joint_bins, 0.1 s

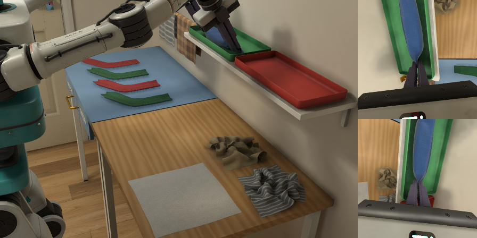R joints 105 8 -92 44 -97 74 -53, 732 -90 1123, 53 5 -85, 85 0 53, 4. L joints 109 13 -99 49 -89 70 -54, 732 124 1123, 53 -5 -84, -85 0 -53, 5. Torso joints 373. Base. Camera 96 -1138 1554, 34 80 -50, 92 -39 0

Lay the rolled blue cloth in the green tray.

127 125 129 121 129 128 123 5 127 124 129 120 129 129 124 4 128 128 128 128
